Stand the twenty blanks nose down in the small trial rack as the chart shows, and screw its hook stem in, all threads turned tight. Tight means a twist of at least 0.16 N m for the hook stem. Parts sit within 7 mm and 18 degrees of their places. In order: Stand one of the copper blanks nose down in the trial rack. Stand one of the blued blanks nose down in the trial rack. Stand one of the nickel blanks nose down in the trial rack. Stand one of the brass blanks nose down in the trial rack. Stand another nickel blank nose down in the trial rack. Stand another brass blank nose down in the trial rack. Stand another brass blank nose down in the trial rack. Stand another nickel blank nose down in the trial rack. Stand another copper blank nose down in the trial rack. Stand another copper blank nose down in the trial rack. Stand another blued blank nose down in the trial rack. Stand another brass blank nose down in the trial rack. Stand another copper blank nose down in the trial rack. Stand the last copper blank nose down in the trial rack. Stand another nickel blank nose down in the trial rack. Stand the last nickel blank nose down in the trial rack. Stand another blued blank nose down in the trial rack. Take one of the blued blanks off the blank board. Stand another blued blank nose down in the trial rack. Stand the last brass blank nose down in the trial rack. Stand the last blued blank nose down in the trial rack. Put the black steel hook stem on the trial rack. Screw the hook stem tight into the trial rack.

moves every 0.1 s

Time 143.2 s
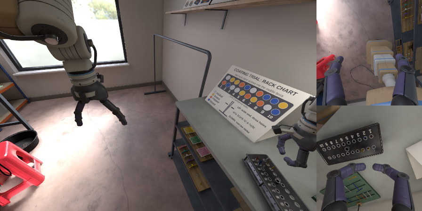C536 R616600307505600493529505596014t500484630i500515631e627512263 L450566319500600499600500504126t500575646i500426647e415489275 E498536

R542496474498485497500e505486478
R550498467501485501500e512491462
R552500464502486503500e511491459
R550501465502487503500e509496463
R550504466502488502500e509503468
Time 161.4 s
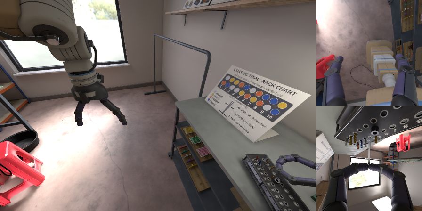C536 R598598301440550562428500430000t500491630i500507630e636535205 L450567319500600499600500504126t500575646i500426647e414489276 E498536

R497503501
R498501500
Rt500505496
hold
hold
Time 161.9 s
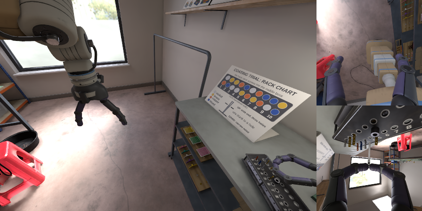C536 R597599302440550563428501431000t500491630i500507630e636536206 L450567319500600499600500504126t500575646i500426647e414489276 E498536

R497500501500500501500
R494502504
R492504507
R490506508500501500500e504508510
R492506505
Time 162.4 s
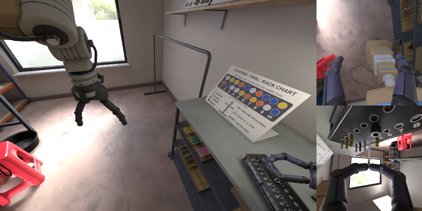C536 R594601305440549563428500431000t500491630i500507630e637538209 L450567319500600499600500504126t500575646i500426647e414489276 E498536

R496506502
R499507499
R501507498
R503505495497500497500
R506502492494500494500
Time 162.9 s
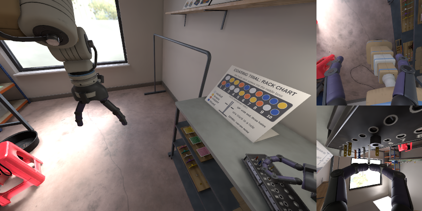C536 R594606305441551562428500431000t500491630i500507630e638539211 L450567319500600499600500504126t500575646i500426647e414489276 E498536

R508499489491500492500
R509498488490500491500
R508500490491500491500
R506502493493500493500
R503504496496500496500
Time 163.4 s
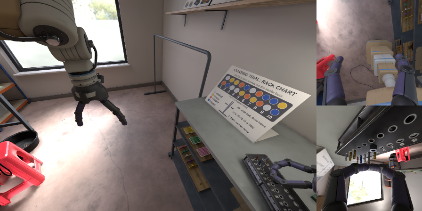C536 R599607300450568553427500431000t500491629i500507630e638535210 L450567319500600499600500504126t500575646i500426647e414489276 E498536

R500504498
R498502499
R498500500
hold
hold
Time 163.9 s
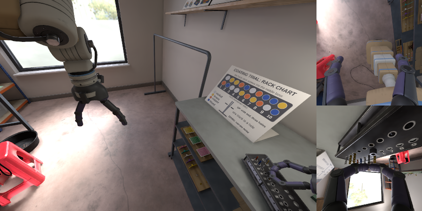C536 R599609300450569552427500431000t500491629i500507630e638536211 L450567319500600499600500504126t500575646i500426647e414489276 E498536

hold
Rt500503499i500496498
Rt500501500i500499500
Rt500498500i500502500
Rt500495500i500505500
Rt500494500i500507500
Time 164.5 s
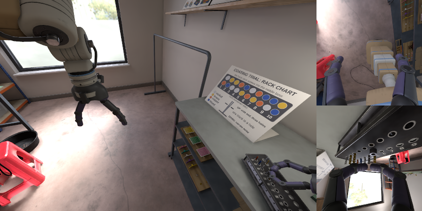C536 R599609300450569552427500431006t500488630i500510630e638536211 L450567319500600499600500504126t500575646i500426647e414489276 E498536

hold
hold
hold
R500497498
R500494498
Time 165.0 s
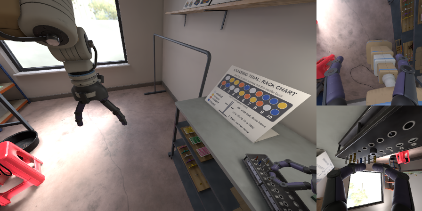C536 R600608299450569552427500431013t500485630i500514631e638535211 L450567319500600499600500504126t500575646i500426647e414489276 E498536

R503490495500499499500
R509488490500497496500
R518489482499494492500
R527492473499490488500
R535496466499488485500
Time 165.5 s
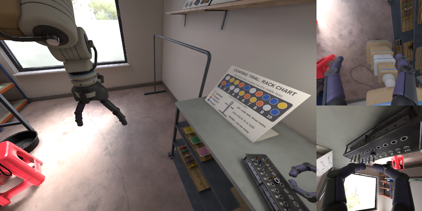C536 R609604290455576547436509424013t500485630i500514631e635531205 L450567319500600499600500504126t500575646i500426647e414489276 E498536

R541498461498486483500e492485486
R543499459497484483500
R543500459497483483500
R543502460496483483500
R544503459495482483500
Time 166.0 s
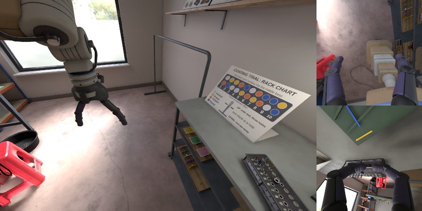C536 R633605269469590532465520408013t500485630i500514631e631521200 L450567319500600499600500504126t500575646i500426647e414489276 E498536

R544504458495482484500
R544505459495482485500
R543506460494482486500
R543507459493482486500
R543509459492481486500
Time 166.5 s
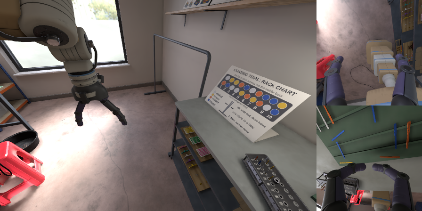C536 R657609247485598515503515401013t500485630i500514631e630512204 L450567319500600500600500504126t500575646i500426647e414489276 E498536

R543510459491481487500
R538510464492483489500
R532511469493486491500
R523510477495490493500
R513507486497494496500
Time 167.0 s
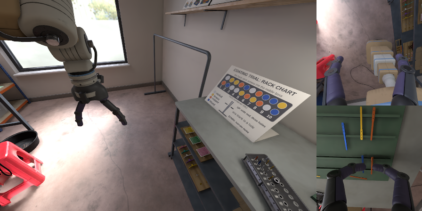C536 R674615232498600501529502404013t500485630i500514631e632512211 L449567319500600500600500504126t500575646i500426647e414489276 E498536

R506504493498497498500
hold
R500500498
R500499499500500499500e500503498
Re500503498
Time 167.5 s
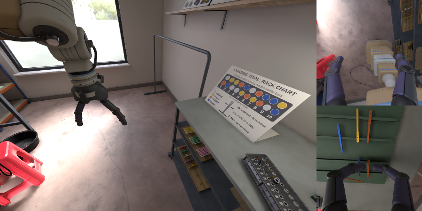C536 R676616231500600500531500405013t500485630i500514631e633513211 L449567319500600499600500504126t500575646i500426647e414489276 E498536

R499498499
hold
R498500499
R498503499
R498507498500501500500
R498510498
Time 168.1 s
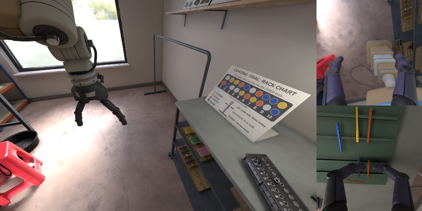C536 R676618230500600500530500405013t500485630i500514631e633515211 L450567319500600499600500504126t500575646i500426647e414489276 E498536

R498510498
R499507499
R499503499
hold
hold
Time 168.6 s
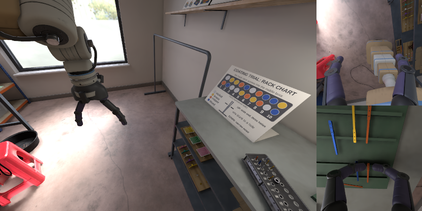C536 R675622230500600500530500405013t500485630i500514630e634517212 L450567319500600499600500504126t500575646i500426647e414489276 E498536

Rt500506500i500496500
hold
Ri500496500
Rt500503501i500496501
Rt500503501i500496501
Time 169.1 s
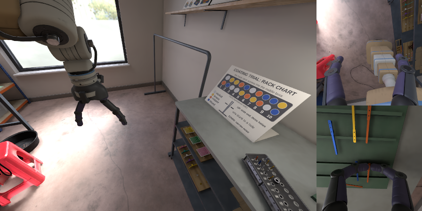C536 R675622230500600500530500405001t500492630i500509630e634517212 L450567319500600499600500504126t500575646i500426647e414489276 E498536

Ri500496501
Rt500499500i500499500
Rt500501498i500496497
Rt500503497i500494496
Rt500505497i500493496
R499498500
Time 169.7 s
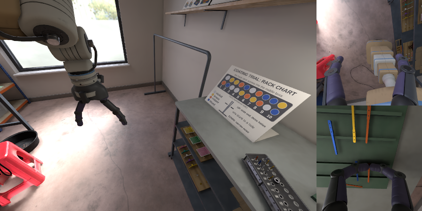C536 R675622230500600500530500405000t500491630i500508630e634517212 L450567319500600499600500504126t500575646i500426647e414489276 E498536

R499496500
R498492500501501500500i500492496
R497487501501503500500
R492486506502511502500
R485486513504522505500
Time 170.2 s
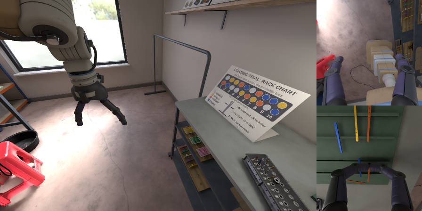C536 R674618232499600501523502403000t500492630i500508631e633514210 L449566319500600499600500504126t500575646i500426647e414489276 E498536

R478487521506533508500
R472488527507541510500e497508483
R469488530507545513500e497513481
R467488532506547516500
R467488532504547518500
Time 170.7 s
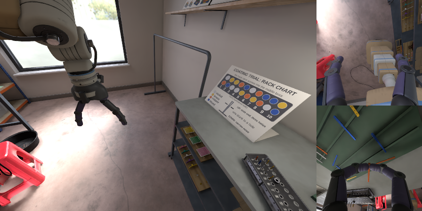C536 R659612247486597518450509414000t500492630i500508631e630518201 L450566319500600499600500504126t500575646i500426647e414489276 E498536

R466488533503547520500
R467488532502545522500
R467488532501545524500
R468489531499544526500e501527491
R469490530498542528500
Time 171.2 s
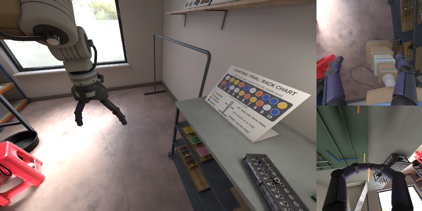C536 R642606265472588538404478481000t500492630i500508631e630529194 L450566319500600499600500504126t500575646i500426647e414489276 E498536

R470490530497540529500
R470490528496539531500
R471489527494538533500
R472490527493537534500
R474491526492535535500e499529501
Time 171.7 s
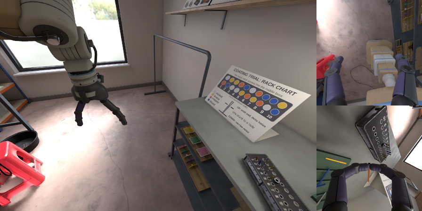C536 R626601281460573555442433546000t500492630i500508631e630543192 L450566319500600499600500504126t500575646i500426647e414489276 E498536

R474491524491533537500e498532502
R476492522491530538500
R478493521489530540500
R480493518488527541500
R482494517488525541500
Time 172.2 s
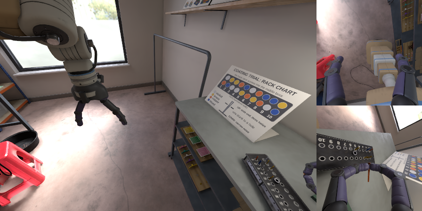C536 R613597294450553568528435571000t500492630i500508631e628558193 L450566319500600499600500504126t500575646i500426647e414489276 E498536

R483495515487523542500e491530503
R486496512487521543500e489531503
R488498511488517538500e489528504
R490502509490512530500
R492505507494507520500
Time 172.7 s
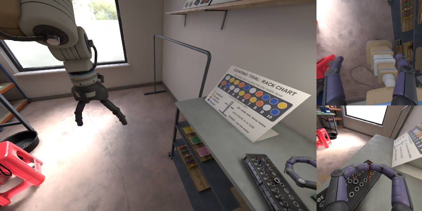C536 R606596301445532577579492561000t500492630i500508631e623572195 L450567319500600500600500504126t500575646i500426647e414489276 E498536

R495505504498503509500
R497504502
R498502500500501500500
hold
hold
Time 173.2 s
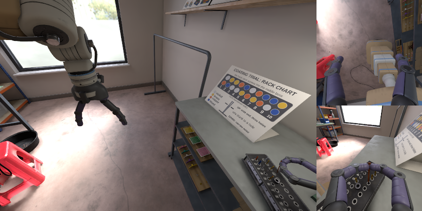C536 R605598303445529578582500558000t500492630i500508631e621575196 L450567319500600499600500504126t500575646i500426647e414489276 E498536

hold
R498501500499499499500
R498505501498499498500
R498508501
R499508500499500499500
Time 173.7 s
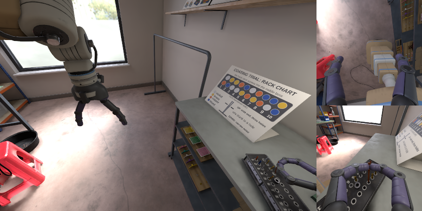C536 R604601303444531577581500559000t500492630i500508631e622574197 L450567319500600499600500504126t500575646i500426647e414489276 E498536

R500507499
R500506498499500499500
R501504496498500498500
R503503494495500497500
R504503492492500494500
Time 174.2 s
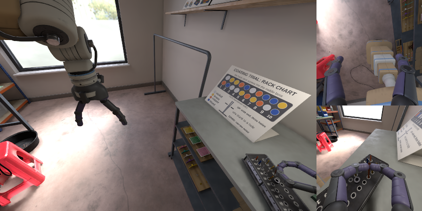C536 R606605302446538575581500559000t500492630i500508631e623573197 L450567319500600499600500504126t500575646i500426647e414489276 E498536

R505503490488500491500
R504505493484500489500
R501508497482500487500
R499507500485500489500
R498505500489500492500
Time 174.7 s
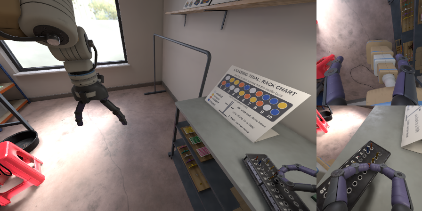C536 R607610300456566561581500559000t500492630i500508631e631563202 L450567319500600499600500504126t500575646i500426647e414489276 E498536

R499502499495500496500
R499500499498500498500
hold
hold
hold
Rt500502499i500496498
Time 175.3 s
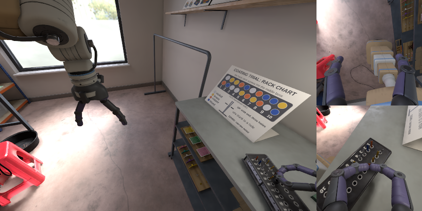C536 R607611300458569559581500559000t500492630i500508631e632561204 L450567319500600499600500504126t500575646i500426647e414489276 E498536

Rt500501500i500499500
Rt500498500i500502500
Rt500495500i500505500
Rt500493500i500507500
Rt500495500
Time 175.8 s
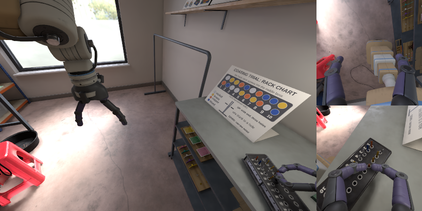C536 R607611300458569559581500559010t500486630i500513631e632561204 L450567319500600499600500504126t500575646i500426647e414489276 E498536

Ri500503500
hold
R499497498
R500494498e500502501
R502489494500497497500e500499499
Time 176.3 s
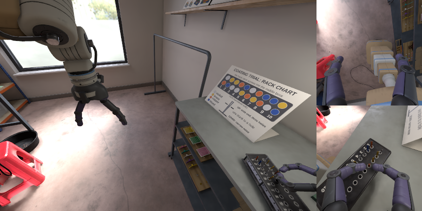C536 R608609299458569559581500559013t500485630i500515631e632561204 L450566319500600499600500504126t500575646i500426647e414489276 E498536

R506485488501493493500
R512484479502486486500
R519484469503479479500e502473489
R525486460503472473500e501459484
R528489455502466471500e498452485
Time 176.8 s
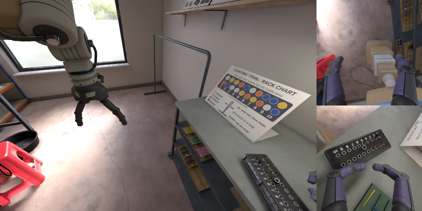C536 R618603284465580548549472582013t500485630i500515631e632550198 L450567319500600499600500504126t500575646i500426647e414489276 E498536

R529493454501462471500e497451487
R529496454501461472500e492452489
R530500453499460474500e492460491
R530503453498459476500e492469495
R530507453496458478500e493474496
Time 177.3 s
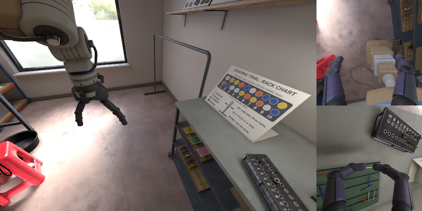C536 R634603259479594527467467589013t500485630i500515631e628528191 L450567319500600499600500504126t500575646i500426647e414489276 E498536

R530512452495457479500e494479499
R530515453493457481500e496483501
R529518454492457484500e498487503
R527520457491460486500e500491504
R523520463492466489500e501495503
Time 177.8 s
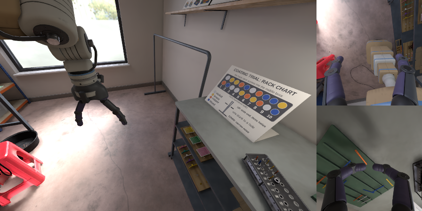C536 R650613236495600506409493541013t500485630i500515631e626520191 L450566319500600499600500504126t500575646i500426647e414489276 E498536

R516517473493475492500
R508511484496486495500
R503506492498494498500
R501502496499498499500
hold
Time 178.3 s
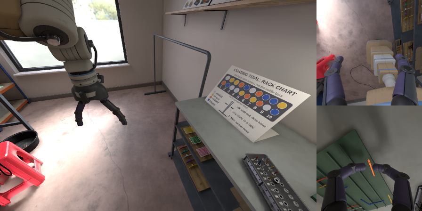C536 R654618230500600500403500523013t500485630i500515631e626520192 L450567319500600499600500504126t500575646i500426647e414489276 E498536

hold
R499502499500502499500
R499506499500504499500
R499510500500505500500
R499511500500505500500
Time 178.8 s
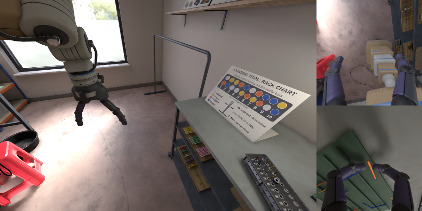C536 R654622230500600500404500529013t500485630i500515631e627522193 L450567319500600499600500504126t500575646i500426647e414489276 E498536

R500509500
R499505499
hold
R499500499
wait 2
Rt500506500i500495500
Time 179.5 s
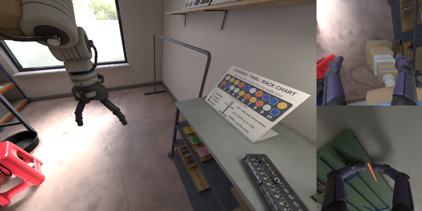C536 R654624230500600500405501530013t500485630i500515630e628523193 L450567319500600499600500504126t500575646i500426647e415489276 E498536

hold
hold
Rt500503500i500495500
R500500498t500503500
Ri500495500
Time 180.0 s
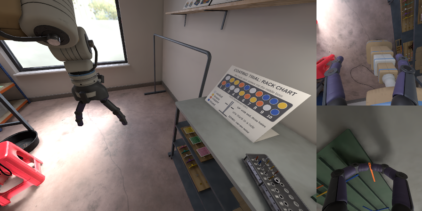C536 R654624230500600500405500530002t500492630i500511630e628523193 L450567319500600499600500504126t500575646i500426647e415489276 E498536

Rt500503500i500495500
Rt500503501i500496501
Rt500499500i500498500
Rt500501498i500495497
Rt500503497i500492495
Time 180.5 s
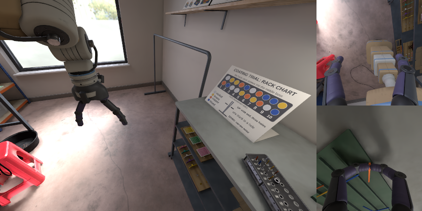C536 R654624230500600500405500530000t500492629i500509630e628523193 L450567319500600499600500504126t500575646i500426647e415489276 E498536

hold
R500498499
R500496499
R499492499t500504497
R498487499
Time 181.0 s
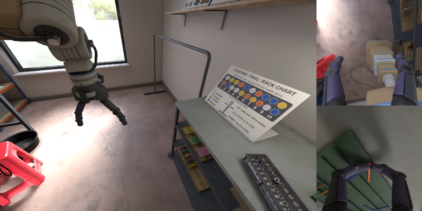C536 R654622230500600500405500530000t500492629i500509630e627522193 L450567319500600499600500504126t500575646i500426647e414489276 E498536

R498483501501501501500
R497482505502504502500
R495481514504510505500
R492478526507519509500
R487475536509526514500
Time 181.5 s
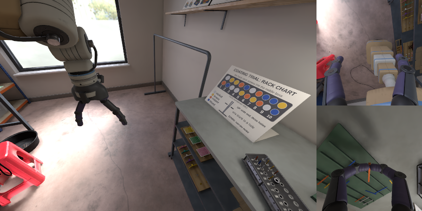C536 R651612239491599508414488549000t500492629i500509630e627520193 L450567319500600499600500504126t500575646i500426647e414489276 E498536

R482473544510532519500
R478473546510535522500e506508506
R474475546509536525500
R471478544507535528500
R468481542505533531500
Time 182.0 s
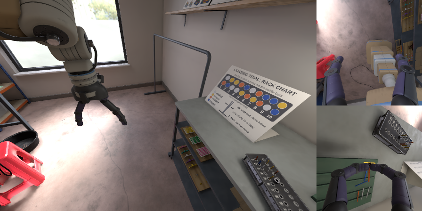C536 R638599264464586536472453584000t500492629i500509630e629526195 L450567319500600499600500504126t500575646i500426647e414489276 E498536

R465485540503532534500
R462488537501530535500
R458492534499528537500
R455495532497525538500
R453499529496522539500
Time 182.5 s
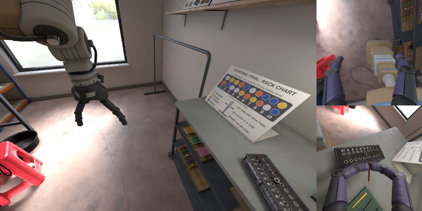C536 R616594283442556559546464581000t500492629i500509630e629546193 L450567319500600499600500504126t500575646i500426647e414489276 E498536

R452502526495519539500e487553497
R455506521496515535500
R463509516497510526500
R474509511498506517500
R485508507499503509500
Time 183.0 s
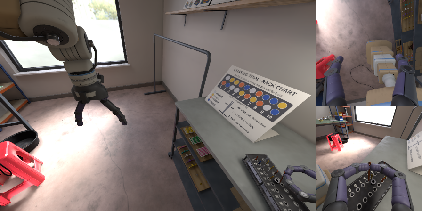C536 R597597293433530568571499570000t500492629i500509630e623567192 L450567319500600500600500504126t500575646i500426647e414489276 E498536

R493505503
R497502500500501500500
hold
R499499499
hold
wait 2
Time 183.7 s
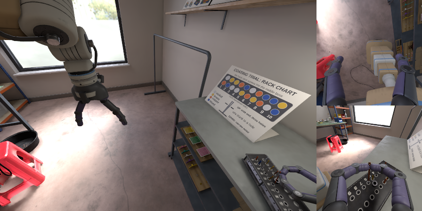C536 R596599294434530569572500569000t500492629i500509630e622569192 L450567319500600499600500504126t500575646i500426647e415489276 E498536

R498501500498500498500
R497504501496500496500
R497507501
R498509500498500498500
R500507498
